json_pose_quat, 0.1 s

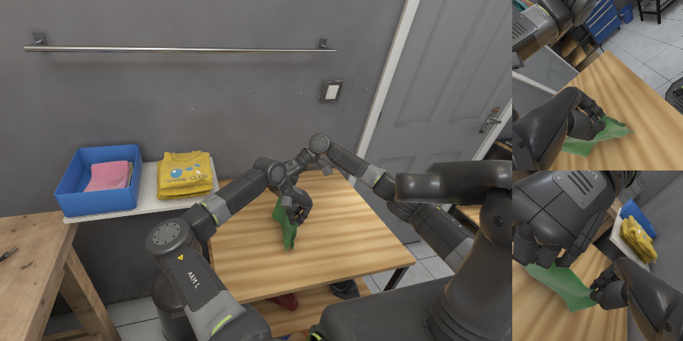R 618 -10 124, 9 3 -100, 1 100 3, 0, tips 14 38 125, 21 51 126, 3 49 125, -13 47 122, -28 49 109. L 480 -9 123, -1 1 -100, 1 100 1, 0, tips 15 -37 124, 23 -52 126, 5 -51 125, -12 -47 122, -28 -49 109. Base. Camera -51 294 731, 78 -23 -58, -24 -97 6
{"right": {"position": [0.618, -0.010, 0.124], "rotation": [0.043, 0.004, 0.999, 0.015], "gripper": 0.000, "thumb": [0.014, 0.038, 0.125], "index": [0.021, 0.051, 0.126], "middle": [0.003, 0.049, 0.125], "ring": [-0.013, 0.047, 0.122], "little": [-0.028, 0.049, 0.109]}, "left": {"position": [0.480, -0.009, 0.123], "rotation": [0.003, -0.003, -1.000, -0.004], "gripper": 0.000, "thumb": [0.015, -0.037, 0.124], "index": [0.023, -0.052, 0.126], "middle": [0.005, -0.051, 0.125], "ring": [-0.012, -0.047, 0.122], "little": [-0.028, -0.049, 0.109]}, "base": [0.000, 0.000, 0.000]}

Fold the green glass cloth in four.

{"right": {"position": [0.619, -0.032, 0.108], "rotation": [0.044, 0.005, 0.998, 0.035], "thumb": [0.019, 0.068, 0.110], "index": [0.019, 0.034, 0.118], "middle": [0.004, 0.042, 0.121]}, "left": {"position": [0.480, -0.031, 0.107], "rotation": [0.002, -0.004, -1.000, -0.023], "thumb": [0.019, -0.067, 0.110], "index": [0.019, -0.034, 0.118], "middle": [0.005, -0.043, 0.121], "ring": [-0.012, -0.046, 0.122]}}
